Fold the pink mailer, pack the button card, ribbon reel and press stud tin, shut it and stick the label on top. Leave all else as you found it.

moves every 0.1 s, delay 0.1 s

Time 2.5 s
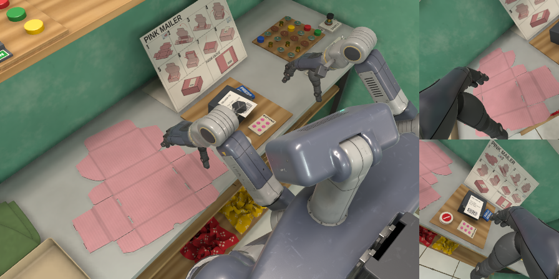C551 R561708467500600500431500572096t515488623i521606624m504606625r487607622l472604602e630711428 L481715417500600500569500428096t515512623i521394624m504394625r487393622l472396602e543717365

B521534460
B515525470
B509515482
B503506493
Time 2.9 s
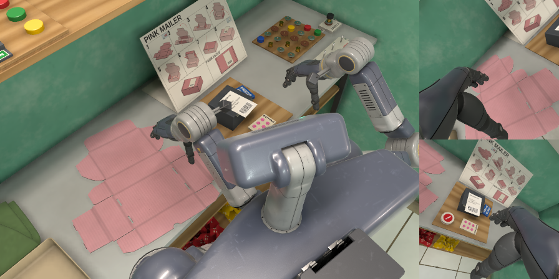C551 R560708461500600500440500580096t515488623i521606624m504606625r487607622l472604602e624711413 L474715421500600500560500420096t515512623i521394624m504394625r487393622l472396602e529717362

hold
hold
hold
hold
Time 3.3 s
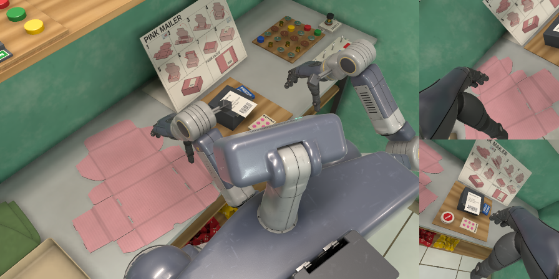C551 R561708461500600500441500581096t515488623i521606624m504606625r487607622l472604602e623711411 L475715422500600500559500419096t515512623i521394624m504394625r487393622l472396602e528717361

hold
R499499498
hold
hold
